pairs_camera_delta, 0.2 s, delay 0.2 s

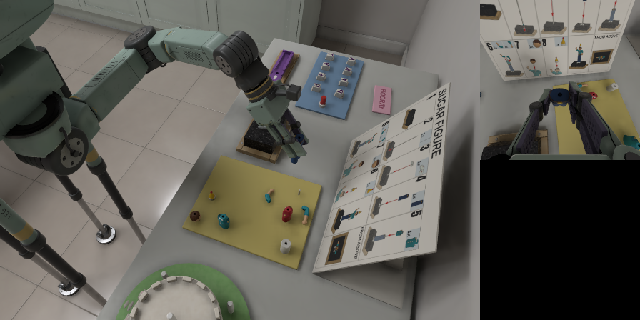R 133 -37 779, 58 71 41, -49 70 -52, 29. Base. Camera 758, -2 -61 -79

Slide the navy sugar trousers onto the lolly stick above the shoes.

position x=-32 y=-119 z=-12 rotation rx=-0.1 ry=-1.9 rz=-2.6 grip=-29 | base forward=+0 left=+0 turn_left=+0.0
